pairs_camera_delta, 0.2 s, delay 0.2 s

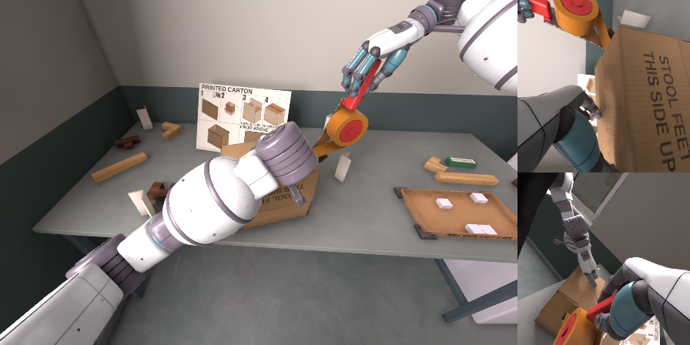R 267 -219 558, -26 67 70, -94 1 -35, 16, tips 22 40 153, 30 76 154, 6 77 154. L -26 -38 598, -65 21 73, -51 59 -62, 68, tips 20 2 153, 22 -118 154, 9 -54 93. Base. Head -7 43. Camera 1415, 0 -74 -68

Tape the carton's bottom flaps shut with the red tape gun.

R: position x=-29 y=+20 z=+9 rotation rx=-0.8 ry=-1.7 rz=+1.2 grip=-15 thumb thumb_x=+3 thumb_y=+35 thumb_z=-15 index index_x=-1 index_y=-23 index_z=-9 middle middle_x=+1 middle_y=-13 middle_z=-6 | L: position x=-1 y=+6 z=+10 rotation rx=+0.5 ry=+0.7 rz=-0.7 grip=-15 thumb thumb_x=+21 thumb_y=-11 thumb_z=+1 index index_x=+4 index_y=+6 index_z=+2 middle middle_x=+0 middle_y=+0 middle_z=+0 | base forward=+0 left=+0 turn_left=+0.0
